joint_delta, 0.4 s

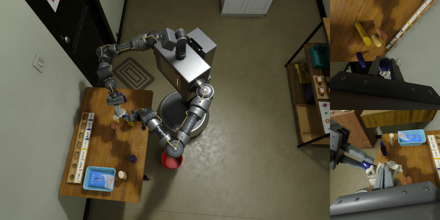R joints 74 35 -63 114 -60 -13 -87, 552 -46 991, 33 70 -64, 91 -42 0, 2. L joints 84 27 -78 123 -65 -30 67, 522 18 979, 47 -55 -69, 78 -11 62, 28. Torso joints 687. Base. Camera 552 606 2344, -18 -33 -93, -80 60 -5

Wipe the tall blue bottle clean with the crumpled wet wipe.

R455558504461534544399498 L500502503501501504514488 B500500500
